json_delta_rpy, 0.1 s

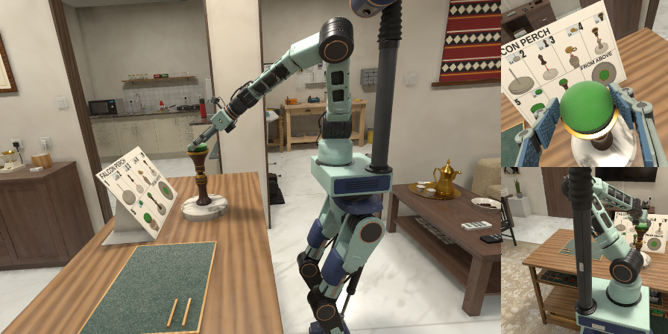R 570 -50 300, 76 -21 -62, -27 -96 0, 76. Camera 397 1028 525, -3 -95 -30, -100 5 -6

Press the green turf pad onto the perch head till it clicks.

{"arm": {"position": {"x": -0.1, "y": -0.1, "z": -2.4}, "grip": 0.45}}
